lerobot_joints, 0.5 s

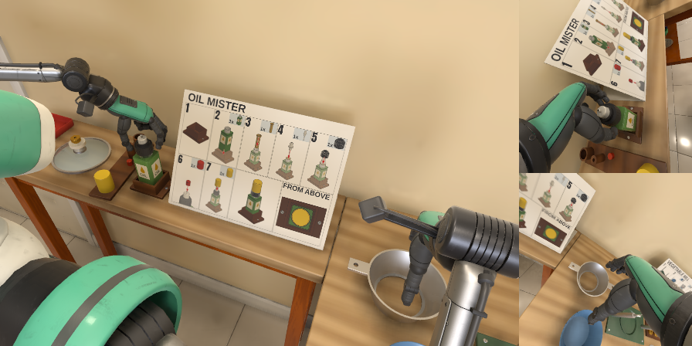R joints -23 68 75 113 84 -98 1, 352 -510 246, 0 0 -100, 100 0 0, 96, tips 15 -12 123, 21 106 124, 4 106 125, -13 107 122, -28 104 102. L joints 134 57 -123 113 107 -45 0, 494 138 146, -1 0 -100, -65 76 1, 54, tips 15 -12 124, 23 -81 125, 6 -81 125, -10 -40 66, -22 -39 59. Torso joints 231. Base. Camera -27 -414 705, 67 30 -68, 43 -90 3
{"right_j1.pos": -23.4, "right_j2.pos": 67.6, "right_j3.pos": 74.9, "right_j4.pos": 112.8, "right_j5.pos": 84.5, "right_j6.pos": -97.7, "right_j7.pos": 1.1, "right_grip.pos": 100, "right_thumb_x.pos": 14.9, "right_thumb_y.pos": -12.0, "right_thumb_z.pos": 123.1, "right_index_x.pos": 21.1, "right_index_y.pos": 105.6, "right_index_z.pos": 124.2, "right_middle_x.pos": 3.9, "right_middle_y.pos": 106.3, "right_middle_z.pos": 125.3, "right_ring_x.pos": -12.6, "right_ring_y.pos": 106.7, "right_ring_z.pos": 121.6, "right_little_x.pos": -28.2, "right_little_y.pos": 104.3, "right_little_z.pos": 102.2, "left_j1.pos": 134.1, "left_j2.pos": 57.3, "left_j3.pos": -122.9, "left_j4.pos": 113.1, "left_j5.pos": 107.1, "left_j6.pos": -45.1, "left_j7.pos": -0.4, "left_grip.pos": 56, "left_thumb_x.pos": 14.7, "left_thumb_y.pos": -12.4, "left_thumb_z.pos": 124.3, "left_index_x.pos": 23.4, "left_index_y.pos": -80.8, "left_index_z.pos": 125.1, "left_middle_x.pos": 6.5, "left_middle_y.pos": -81.2, "left_middle_z.pos": 125.4, "left_ring_x.pos": -9.8, "left_ring_y.pos": -40.1, "left_ring_z.pos": 66.0, "left_little_x.pos": -21.6, "left_little_y.pos": -38.8, "left_little_z.pos": 59.2, "t1.pos": 231.4, "forward.pos": 0.0, "left.pos": 0.0, "turn_left.pos": 0.0}

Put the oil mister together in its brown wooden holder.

{"right_j1.pos": -23.3, "right_j2.pos": 67.6, "right_j3.pos": 75.0, "right_j4.pos": 112.7, "right_j5.pos": 84.5, "right_j6.pos": -97.8, "right_j7.pos": 1.1, "right_grip.pos": 100, "right_thumb_x.pos": 14.9, "right_thumb_y.pos": -12.0, "right_thumb_z.pos": 123.1, "right_index_x.pos": 21.1, "right_index_y.pos": 105.6, "right_index_z.pos": 124.3, "right_middle_x.pos": 3.9, "right_middle_y.pos": 106.3, "right_middle_z.pos": 125.3, "right_ring_x.pos": -12.6, "right_ring_y.pos": 106.7, "right_ring_z.pos": 121.6, "right_little_x.pos": -28.2, "right_little_y.pos": 104.3, "right_little_z.pos": 102.2, "left_j1.pos": 133.2, "left_j2.pos": 49.6, "left_j3.pos": -117.9, "left_j4.pos": 122.1, "left_j5.pos": 72.3, "left_j6.pos": -69.0, "left_j7.pos": 79.3, "left_grip.pos": 56, "left_thumb_x.pos": 14.7, "left_thumb_y.pos": -11.9, "left_thumb_z.pos": 124.3, "left_index_x.pos": 23.4, "left_index_y.pos": -81.0, "left_index_z.pos": 125.1, "left_middle_x.pos": 6.5, "left_middle_y.pos": -81.3, "left_middle_z.pos": 125.3, "left_ring_x.pos": -9.8, "left_ring_y.pos": -40.5, "left_ring_z.pos": 65.9, "left_little_x.pos": -21.4, "left_little_y.pos": -38.8, "left_little_z.pos": 59.1, "t1.pos": 230.4, "forward.pos": -0.1, "left.pos": -0.1, "turn_left.pos": 0.0}
